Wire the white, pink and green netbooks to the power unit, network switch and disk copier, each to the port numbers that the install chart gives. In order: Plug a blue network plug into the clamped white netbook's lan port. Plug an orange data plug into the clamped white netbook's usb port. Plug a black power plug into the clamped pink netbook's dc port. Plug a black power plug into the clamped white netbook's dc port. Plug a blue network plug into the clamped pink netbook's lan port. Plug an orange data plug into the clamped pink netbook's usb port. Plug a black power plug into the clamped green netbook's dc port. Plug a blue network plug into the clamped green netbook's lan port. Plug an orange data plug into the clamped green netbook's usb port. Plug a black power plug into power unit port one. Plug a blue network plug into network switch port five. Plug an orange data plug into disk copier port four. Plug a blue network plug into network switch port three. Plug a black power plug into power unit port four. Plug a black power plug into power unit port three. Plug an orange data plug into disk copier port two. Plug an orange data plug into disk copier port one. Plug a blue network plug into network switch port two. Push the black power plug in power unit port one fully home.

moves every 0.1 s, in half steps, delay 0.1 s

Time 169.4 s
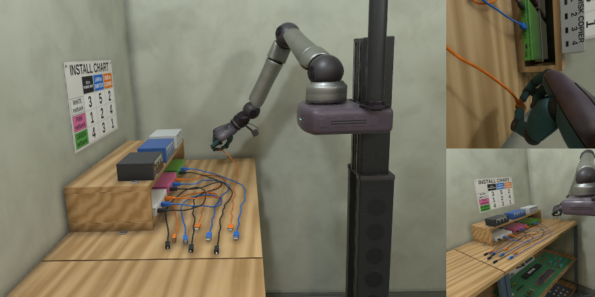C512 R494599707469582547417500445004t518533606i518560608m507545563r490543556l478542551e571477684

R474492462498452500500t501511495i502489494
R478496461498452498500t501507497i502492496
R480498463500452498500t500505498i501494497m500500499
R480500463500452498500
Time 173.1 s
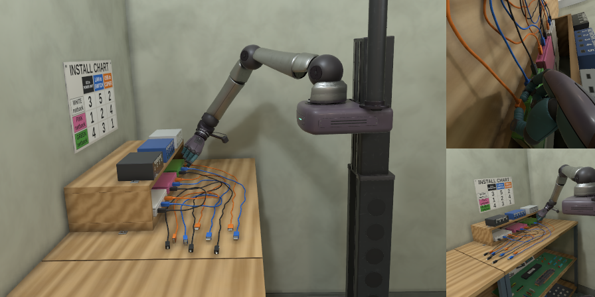C512 R460609679445583502495499400005t518533606i518559607m507545563r490543556l478542551e533498672

R496498501502498500500t501520489i504481488r500499501
R494498501t503528481i506474479m500499501
R492498501t503529480i507473478
R490498500500498500500t503530479m499500500r500501499
R490498500m500501499
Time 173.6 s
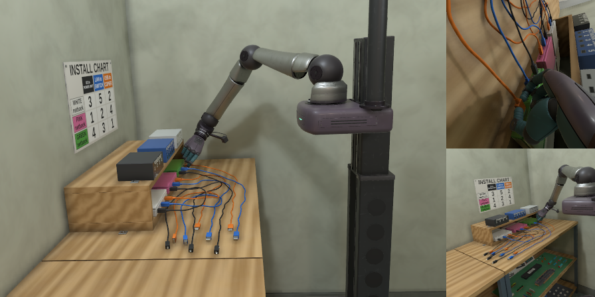C512 R460609679445584502496500400004t519533606i519560607m507544564r490542557l478542551e533498671

R488498500500496500500i507472477
R486498500
R484498500
R482498501500498502500
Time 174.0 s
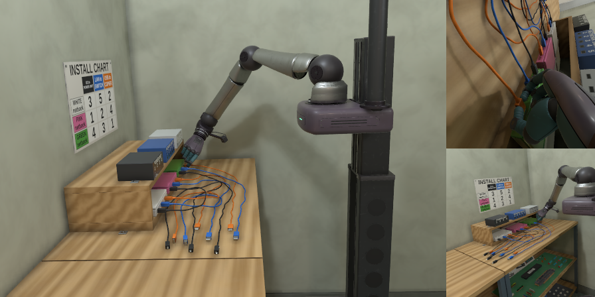C512 R460609679446584500498499400004t519534606i518561608m507545563r490543556l478542551e532499671

R482498501500496502500
R480498501
R480498499
R480498499500498500500
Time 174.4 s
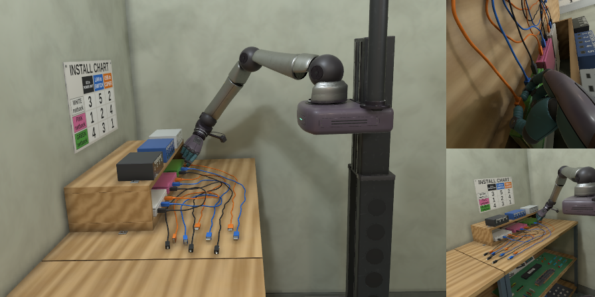C512 R459608679445584499500499400003t521535606i518561608m507545563r490543556l478542551e532500671

hold
hold
hold
R496498499t499522486i505476484
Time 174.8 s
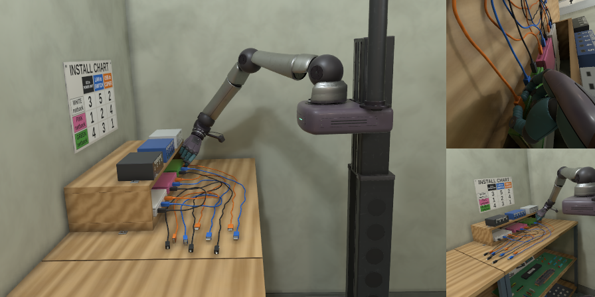C512 R458608679445584499501499400003t521535606i518561608m507545563r490543556l478542551e531501670

R500498498t499508496i502491496
Rt500499500i500501500
R502498500t500497500i499503500
R508490499t500495501i499505500
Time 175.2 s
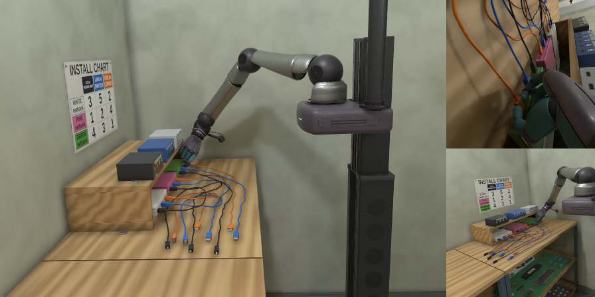C512 R458608679445584499501499400004t521534606i519560608m507545563r490543556l478542551e531501670

R517480495
R533468489500502498500t500497500m500500501r500499501l500500501
R545464479498504498500t498499499m500499505r500498503l501498503e525442506
R563460462495510495500t497499499m500498507r500497504l501497504e535422505
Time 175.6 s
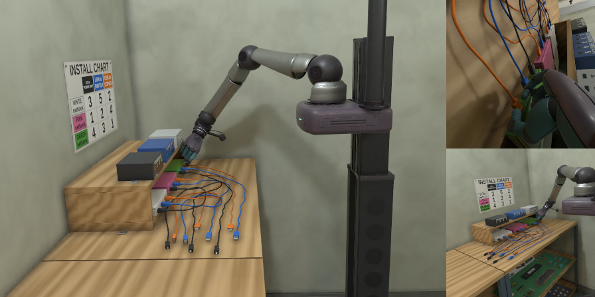C512 R460606679445584499501499400011t521529607i518565608m507545563r490543556l478542551e532497670

R576460442493514493500t497499500m500498508r500498506l500499504e541416504
R578460417490520487500m499500506r500499504l500500503e539406492
R566466393488524486500t499500500m499500504l500500503e530416483
R543476374487528484500t499500500r500500502e515434477
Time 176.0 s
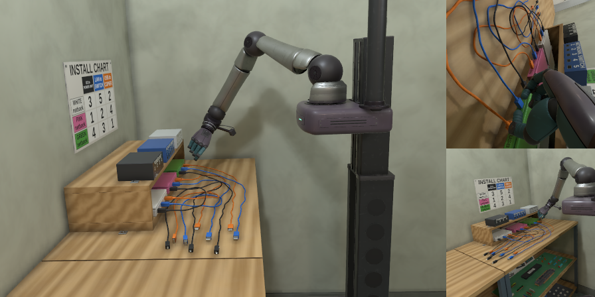C512 R471600671448586500493496400011t518528606i518565608m507543572r490540562l478540556e539483671

R521486363485530482500r500500502e502452475
R506492357485530482500m500500501r500500502l501500502e492468475
R498496357483530482500r500500502e488480478
R498496357485530482500e487490482
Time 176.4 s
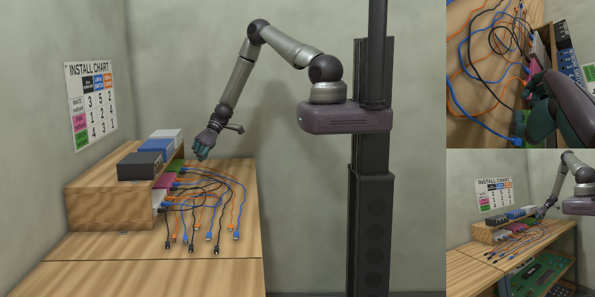C512 R477597649457590501476490404011t518528606i518566608m506543574r490540565l478539558e540473667

R496496357485530482500e488500490
R496494357485530484500
R496496359485530484500
R498494369486528486500
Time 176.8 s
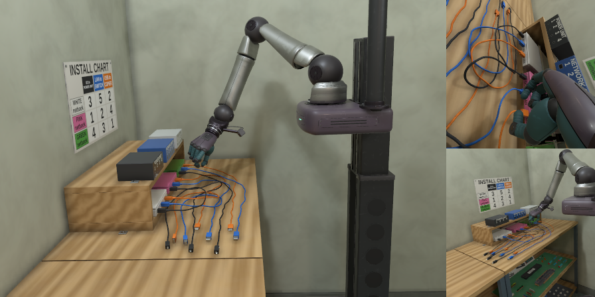C512 R476597625467594500458485411011t518528606i518566608m506543574r490540566l479539560e538472665

R501496376485526484500e464516477
R501496378485526484500
R500498370485528484500
R497496365487530484500
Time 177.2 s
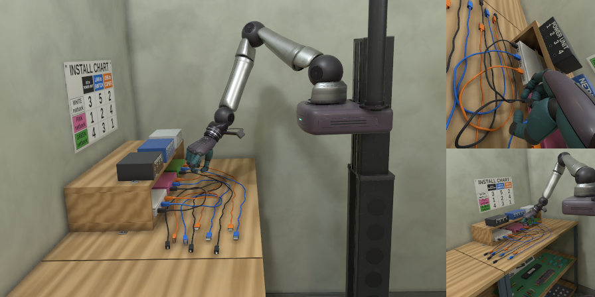C512 R476596603476597496443483420011t518528606i518566608m506543574r490540566l479539560e534475662

R495496363487532484500
R497496361487532484500
R497496361485532484500
R497496361485532484500
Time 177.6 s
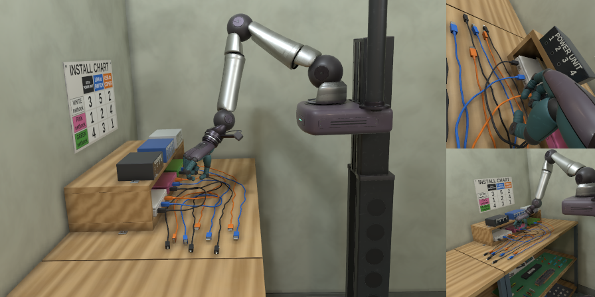C512 R476596580485599492428484433011t518528606i518566608m506543574r490540566l479539560e520470638

R497496361485532484500
R497496361485532484500
R499496361485532484500
R497502363485532484500
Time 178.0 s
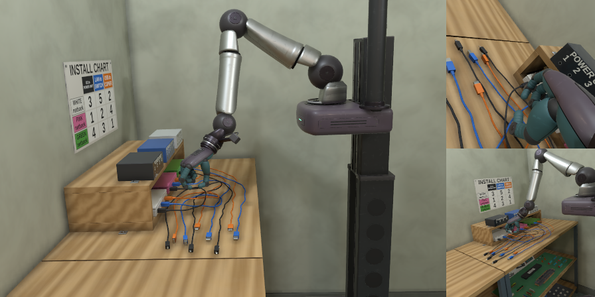C512 R475596556492599486416486448011t518528606i518566608m506543574r490540566l479539560e514469614

R497510363485532482500
R496524369485532482500
R495540377485532482500e495548391
R497550391485530484500
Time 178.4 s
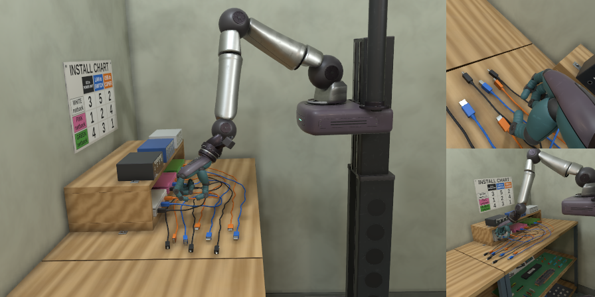C512 R475598532500598478406492466011t518528606i518566608m506543574r490540566l479539560e513471592

R496550410488526486500
R498542432490520489500
R499530452493516493500
R502518471495510497500
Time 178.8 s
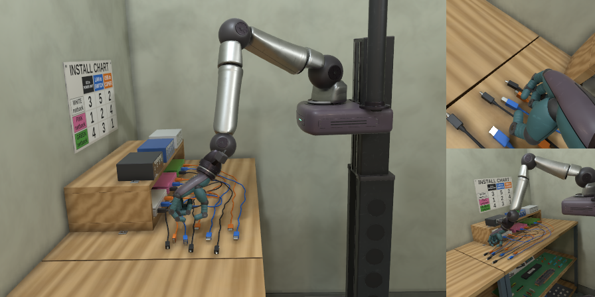C512 R474606515504595470402499482011t518528606i518566608m506543574r490540566l479539560e513480578

R502508486
hold
hold
hold
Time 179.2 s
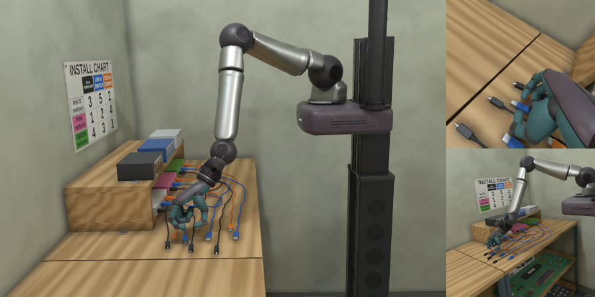C512 R474608511505595468401500486011t518528606i518566608m506543574r490540566l479539560e513483574

hold
hold
R503498504
R501498506
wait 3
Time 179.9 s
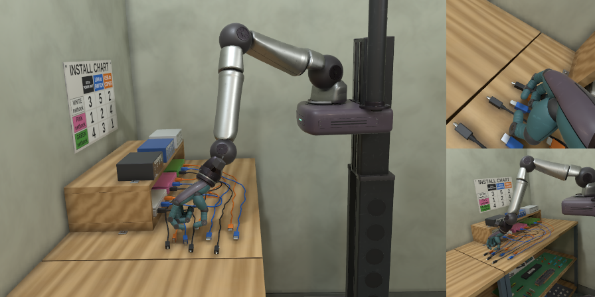C512 R474608512505595468401500486011t518528606i518566608m506543574r490540566l479539560e513483575

R505504493500504500500
R505510483500508500500
R506518471500514500500
R506524461500518500500
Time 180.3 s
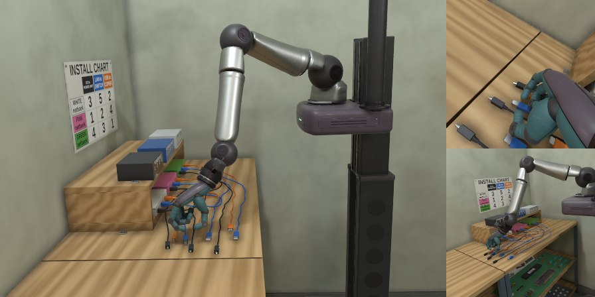C512 R474610510504595468401500488011t518528606i518566608m506543574r490540566l479539560e513484573

R506528461500520500500
R504528463500518502500
R505526477500512502500
R502524488500508502500
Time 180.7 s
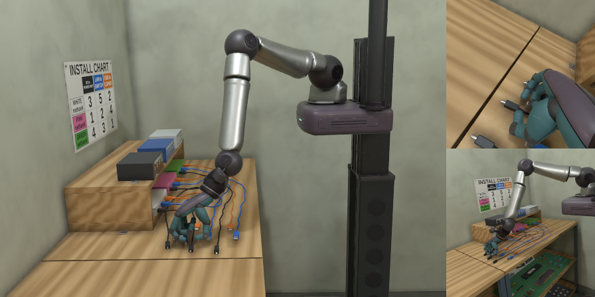C512 R475614503501595468400500499011t518528606i518566608m506543574r490540566l479539560e517488563

R504522497
R502518500
hold
hold
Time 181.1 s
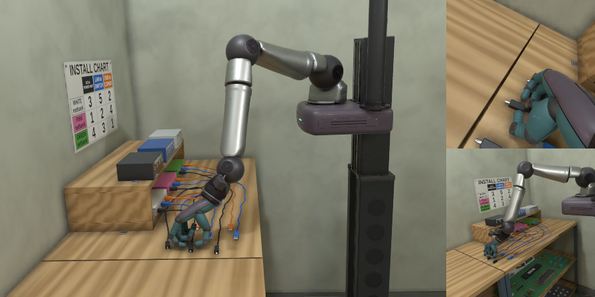C512 R474617502499595468400499502011t518528606i518566608m506543574r490540566l479539560e517492561

hold
Rt500505500i500495500
hold
Ri500495500
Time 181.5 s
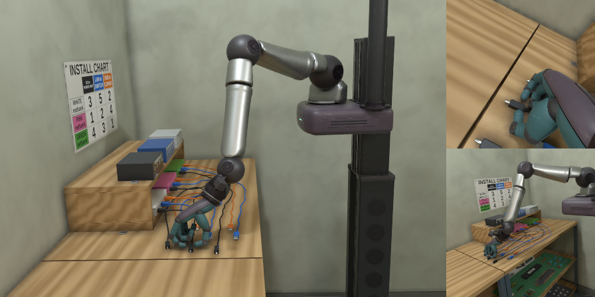C512 R474618502498595469400499502008t518531606i518564608m506543574r490540566l479539560e518492560

Ri501495500
Rt500501500i501495500
Rt500501500i501495500
Rt500498499i500499499
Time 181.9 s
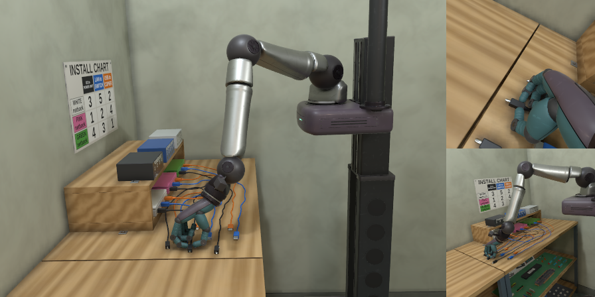C512 R474618502498595469400499502002t518533606i519558608m506543574r490540566l479539560e518492560

Rt501505497i501494496m500500498r500500499l500500499
Rt501512493i502489492m500500497r500500497l500500497
Rt502516492i503486491m500500497
Rm500500497r500500497l501500497
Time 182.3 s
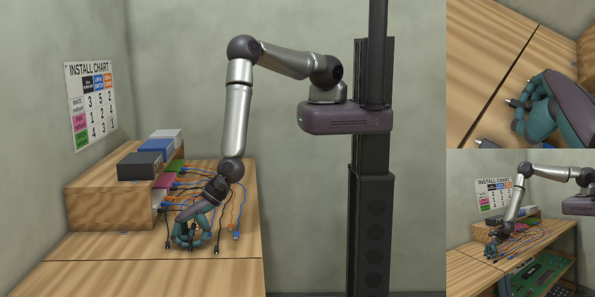C512 R474618502498595469400499502001t518534605i519557607m506543572r490540564l479539558e518492560

Rt502516492i503485491m500500497r500500497
R508504501t502516491m500500497l501501498
R508492501i503484490m500500497r500500497l500500498
R508478501
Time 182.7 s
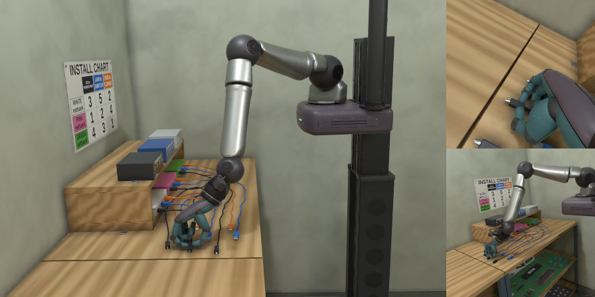C512 R474618502499595469400499501001t518534606i519557608m506543568r490540561l479540555e518492560

R505458503498502498500m500500497r500501497l500500498
R504442512498506498500t501512494i501488493m500500497r500501497l500501498
R504426526498518500500t500507497i500493496l500501498
R506418540500528500500m500501498r500501498l500501498
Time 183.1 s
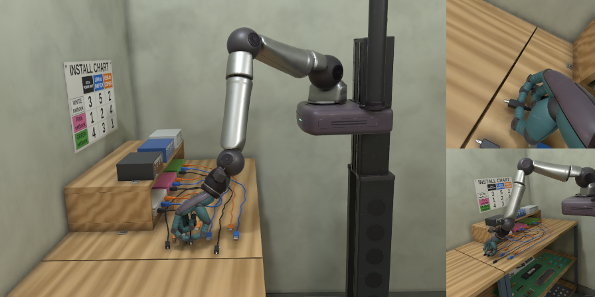C512 R475611503499595468400500503000t518534606i523556608m506543565r490541558l478540553e518487561

R506410550500540500500
R507408556502544500500t502509496i501491495r500501499l500501499
R507412560502548500500t502511495i502489494m500501499r500502499
R507420560502548500500t502512493i502488492
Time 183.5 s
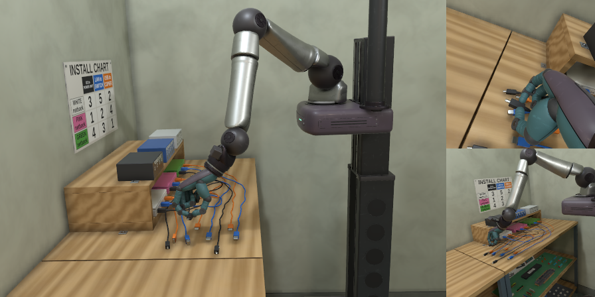C512 R475597511492595469403500525001t517534606i519557608m506544563r490542556l478542551e523474563

R507428558502550500500t502514492i503486491
R505436556502550500500t502515491i502485490
R504442554504550499500t502516491
R502446554504550499500t503516491i502484489
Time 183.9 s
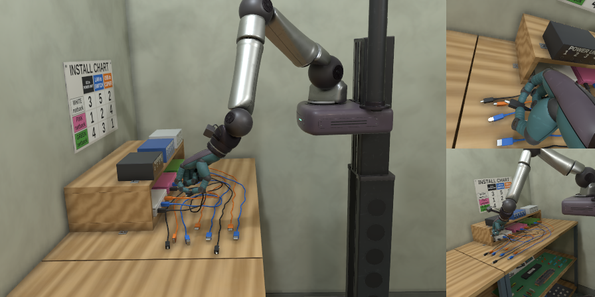C512 R475585520483595473414500551002t517534606i519557608m506545562r490543556l478542551e528464566

R502448552502550500500
R502450552502550500500
R502452550502550500500
R502456550502550500500
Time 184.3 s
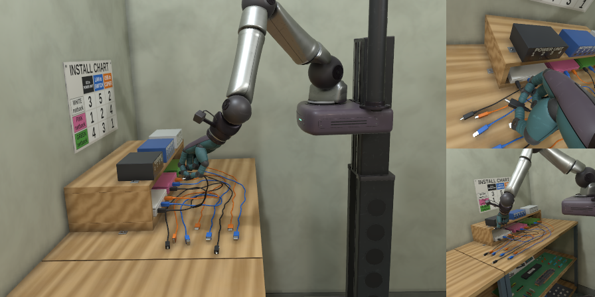C512 R475575530476595481435499576001t517534606i519557608m506545562r490543556l478542551e531458570

R497464547502550500500
R493472544502550500500
R490484538502550498500
R487492536502548500500t502514492i502486491
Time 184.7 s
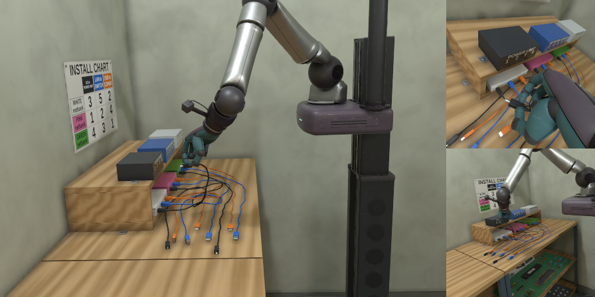C512 R474570537472595488457498590001t517534606i519557608m506545562r490543556l478542551e531457571

R485498535502548500500t502509495i501490494
R481502535502548500500t502507496i501493495
R477506536500548500500r499500500
R472512539500544500500
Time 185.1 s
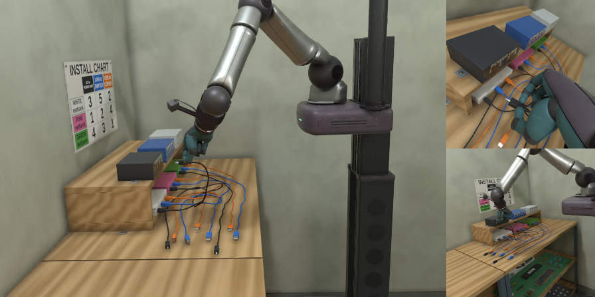C512 R471570543471596497484498599002t518534606i519557608m506545562r490543556l478542551e528461571

R464522540500534500500t501507497
R459528539502526500500
R457536535502516500500
R460536530500510500500
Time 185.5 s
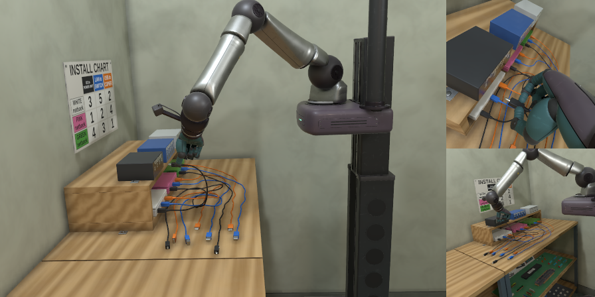C512 R465574549471596504504497600002t519534606i519557608m506545562r490543556l478542551e523467571

R467532519500504502500
R477526510
R488516504
hold
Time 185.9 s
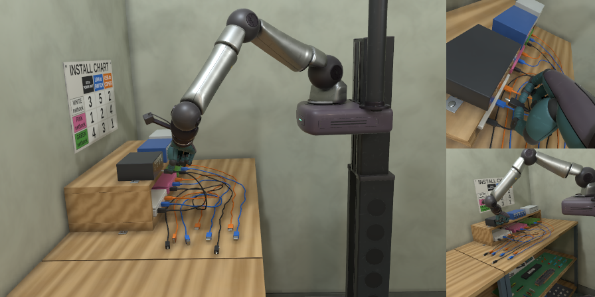C512 R459580552471595505507497600002t519534606i519557608m506545562r490543556l478542551e519473571

hold
hold
R499498504500496500500
R492496503498492498500
R488496504498490498500
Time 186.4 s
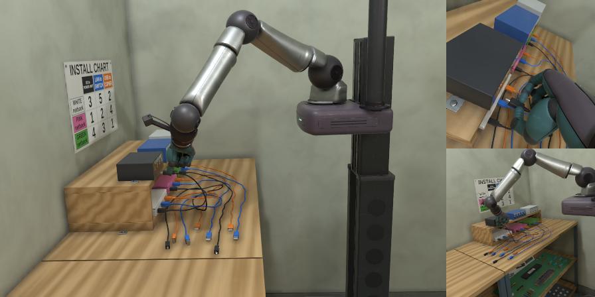C512 R458580552470595505506497600002t519534606i519557608m506545562r490543556l478542551e519475571

R486496504498490498500
R488498504500492500500
R490498504
R492498501
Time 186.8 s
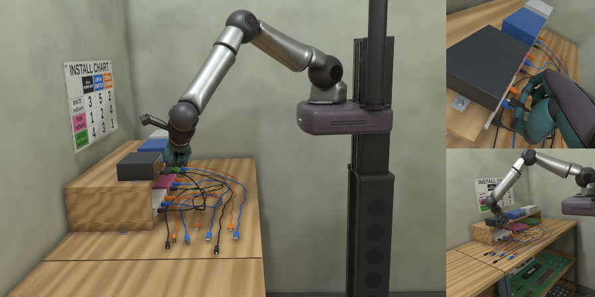C512 R456580552471596502500498600002t519534606i519557608m506545562r490543556l478542551e518474572

R492498501
R492498503
R490498504
Rt501509496i501491495
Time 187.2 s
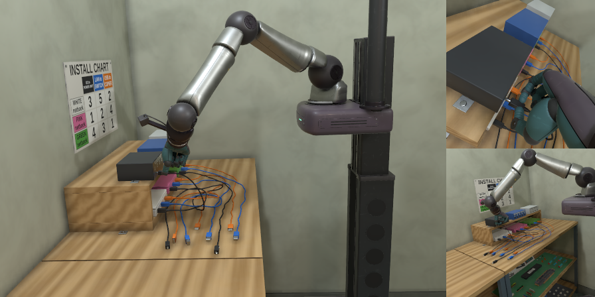C512 R454580552471596503500497600002t518534606i519557608m506545562r490543556l478542551e518475572

Rt501511495i501489494
Rt502512494i502488493
Rt502514493i503487492
Rt503516491i504485490
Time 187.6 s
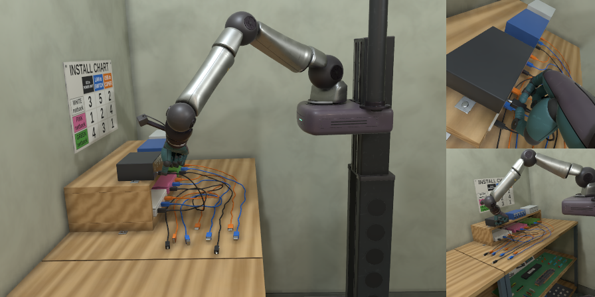C512 R454580552471596502500497600002t517534606i518557608m506545562r490543556l478542551e517475572

hold
R500498502t503517490i504483489
R506498501
R510498502
R516498502
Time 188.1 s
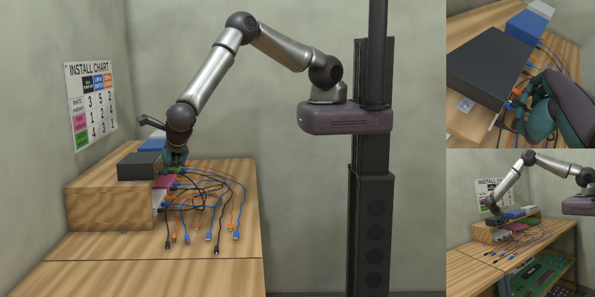C512 R454580552471596502500497600001t518534606i518557608m506545562r490543556l478542551e518475572

R516496502t502514493i503487492
R512496500t501510495i502491495
Rt501508496i502492496
hold
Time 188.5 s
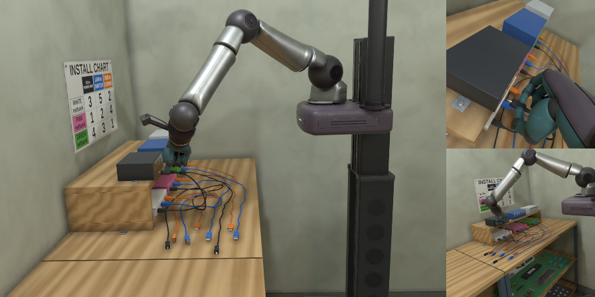C512 R456580552471596502500497600002t518534606i519557608m506545562r490543556l478542551e518474572

hold
R500502502500502500500
R496504503
R494504503
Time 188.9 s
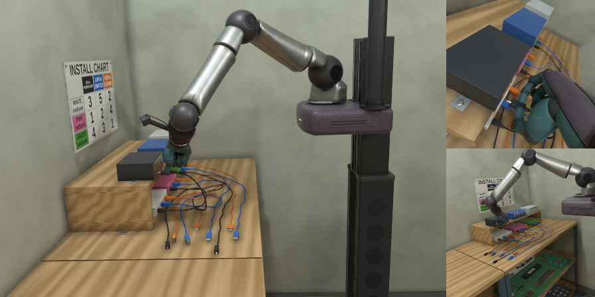C512 R456580552471596503500497600001t518534606i520556608m506545562r490543556l478542551e518474572

R492502503498502500500
R492498503
R492498503
R492498503
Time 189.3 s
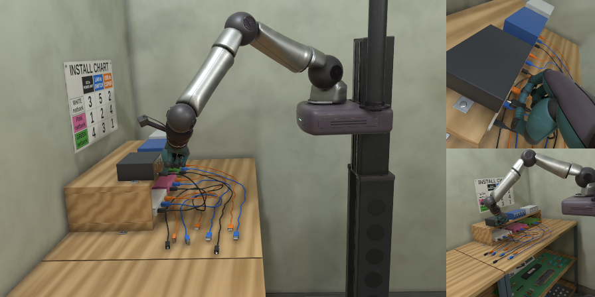C512 R454581552471596502501498600001t518534606i520556608m506545562r490543556l478542551e517476572

R492498503502500502500
R494498501512500500500
R496498501520500499500t502510495i501490494
R498498500508500501500t502512494i501489493
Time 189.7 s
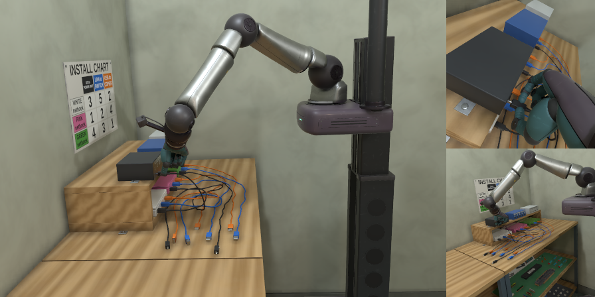C512 R453581553471596506502495600002t518534606i520557608m506545562r490543556l478542551e517477572

R498498502490500502500t502514493i501487492
R499498504472500502500t502515492i502486491
R499498506470500503500t503517491i503484490
R498496500486498502500t503517490i501483488
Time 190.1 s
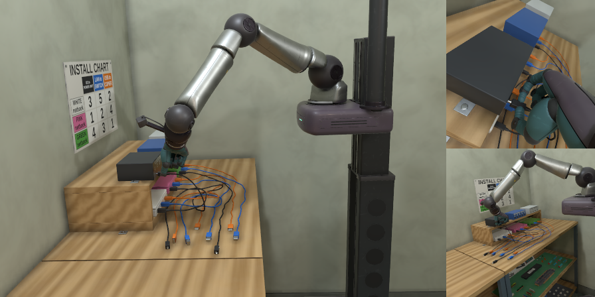C512 R453581553471596501502500600001t518535606i521557608m506545562r490543556l478542551e517477572

R500498500508498501500e503508481
R500496500514500500500
hold
R498496502504500499500
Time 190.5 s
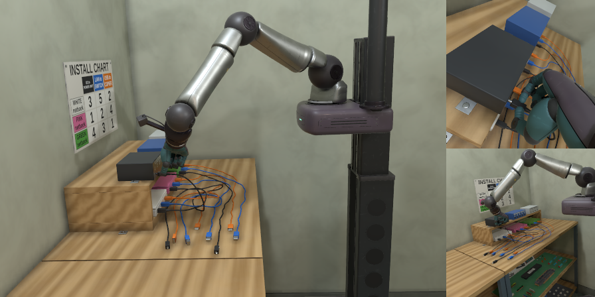C512 R453581552470596502501499600001t518535606i519557609m506545562r490543556l478542551e517475573

hold
R498498502
hold
Rt504525483i505477481m500500501
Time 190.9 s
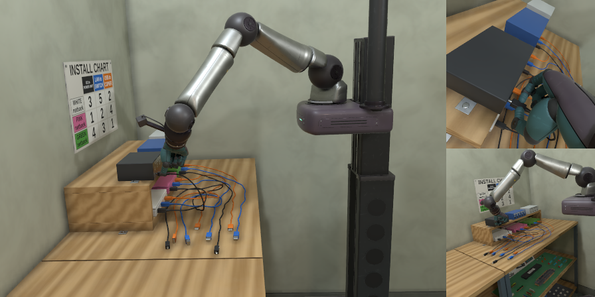C512 R453581553471596503501498600001t518535607i519557609m506545562r490543556l478542551e517476572

R494494501500502500500t505529478i507473476
R492494501500504500500t505530477i507473475
R490494502500506500500i507472475
R488494502t505530476m500500499
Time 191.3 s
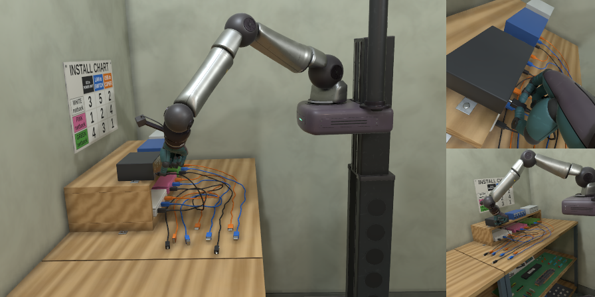C512 R453581552471596503503497600001t518535607i518557609m506545563r490543556l478542551e517477572

R488494502498506502500
R486494502
R484494502500506502500
R484494502500504502500
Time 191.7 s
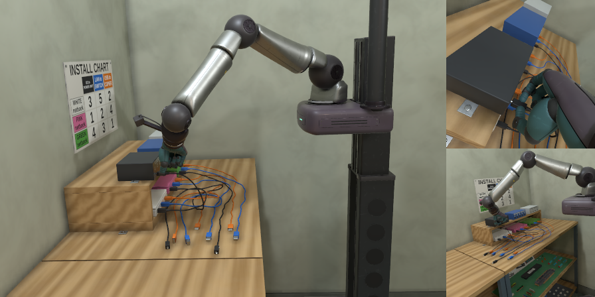C512 R452581552471596504506498600000t517537606i518559609m506545562r490543556l478542551e517478571

R484496502500504502500t507528478i508469473
R484496502498504502500
R482496503500504500500t508526480
R482496503500504500500
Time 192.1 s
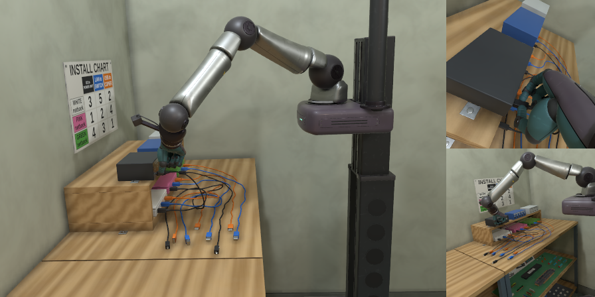C512 R451580552471596505508498600000t515539605i518561609m506545562r490543556l478542551e516479571

hold
R484496504t508525481i509468471
hold
hold
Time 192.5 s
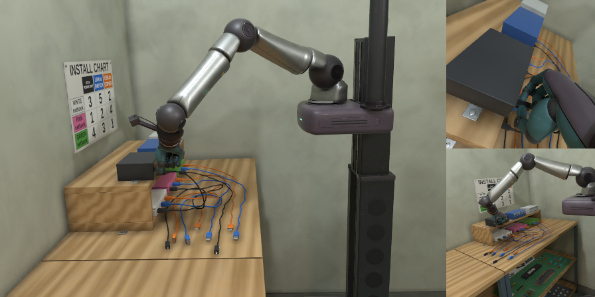C512 R450580552472596505510497599000t516539605i518561609m506545562r490543556l478542551e516480571

hold
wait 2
R498498502t503514492i504480488
R502498502500500500500t499500500i500499500
R504500501t500498500i500503500
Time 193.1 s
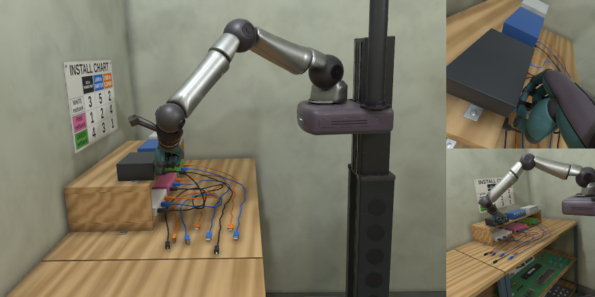C512 R450580552472596505510497599000t516538605i518560609m506545562r490543556l478542551e516480571

Rt500496500i499505500
R508500501501500504500t500493500i499506499m500499503r500499502l500499501
R514498502500498510500t501493501i500502499m500499506r501497503l501497503
R520498501499498518500t501496501r500499505l500499504
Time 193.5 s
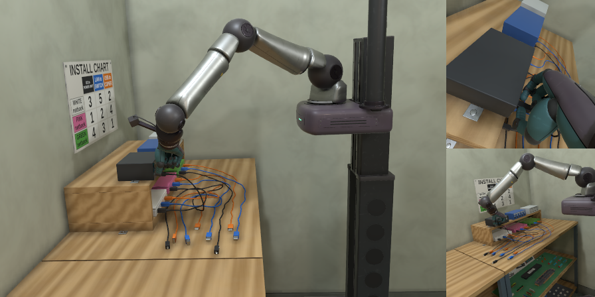C512 R450581552471596505510497599006t516534605i517565609m506545563r490543556l478542551e516480571

R527498502499496522500m500500506r500499503l501499503
R527500502500496524500t501500501m500500506r500500506l501500506
R527500502499496522500i500499499r500499505
R522500501499498518500m500500503r500500504
